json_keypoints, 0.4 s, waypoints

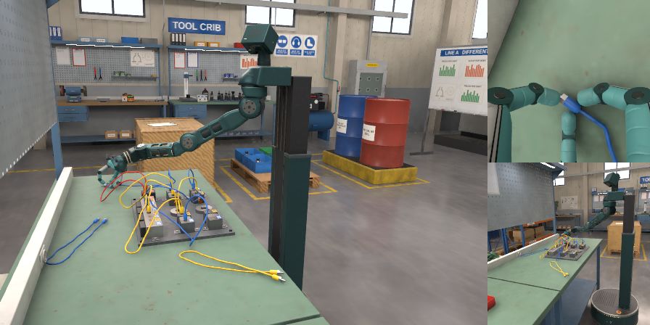R 739 -222 857, 53 12 -84, -82 -19 -54, 25, tips 0 -21 137, 18 10 137, -18 10 137. Base. Camera 570 1611 1414, -27 -93 -24, -96 27 2
{"arm": {"points": [676.1, -236.9, 958.1, 757.8, -218.1, 869.4, 720.9, -226.6, 845.0], "thumb": [0.0, -20.7, 136.7], "index": [18.1, 10.5, 136.6], "middle": [-18.1, 10.4, 136.6]}, "base": [0.0, 0.0, 0.000]}

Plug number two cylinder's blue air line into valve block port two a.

{"arm": {"points": [675.9, -236.7, 957.4, 752.1, -219.1, 865.0, 726.3, -225.0, 848.0], "thumb": [0.0, -14.6, 136.7], "index": [10.9, 6.2, 136.7], "middle": [-11.0, 6.2, 136.7]}}
